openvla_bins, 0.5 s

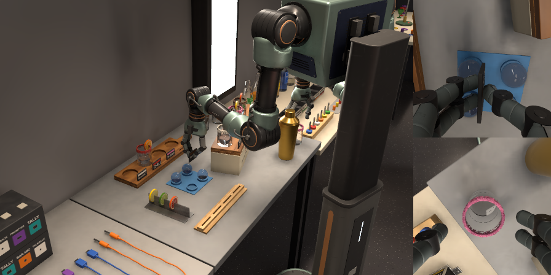R 395 -83 1915, 0 88 48, -89 22 -41, 75, tips 0 -47 146, 12 45 147, -12 45 147. L -51 61 1696, -10 88 47, 84 32 -43, 0, tips 0 8 145, 12 -9 146, -12 -9 146. Base. Camera 970, 0 -88 -48

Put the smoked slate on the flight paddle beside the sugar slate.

128 129 128 128 128 128 153 128 128 128 128 128 128 128 128 128 98 90 210 121 126 132 0 128 128 128 128 128 128 128 128 128 128 128 128
